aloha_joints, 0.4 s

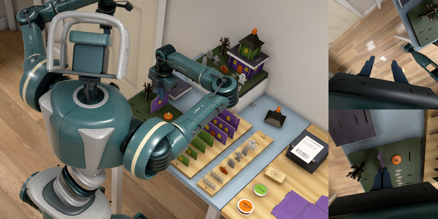R joints 100 12 -102 92 -80 80 -94, 435 10 81, -1 0 -100, -14 -99 0, 2. L joints 96 57 -77 94 95 -108 -16, 470 314 198, 0 -1 -100, -82 -57 1, 48. Torso joints 328. Base. Camera -681 -666 1320, 61 36 -71, 58 -81 9
[1.673, 0.987, -1.336, 1.639, 1.661, -1.885, -0.286, 0.43, 1.749, 0.211, -1.783, 1.597, -1.392, 1.394, -1.647, 0.02, 0.328, 0.000, 0.000, 0.000]

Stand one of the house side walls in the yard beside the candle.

[1.672, 0.987, -1.336, 1.638, 1.661, -1.885, -0.287, 0.43, 1.724, 0.208, -1.799, 1.592, -1.415, 1.373, -1.648, 0.00, 0.328, 0.000, 0.000, 0.000]
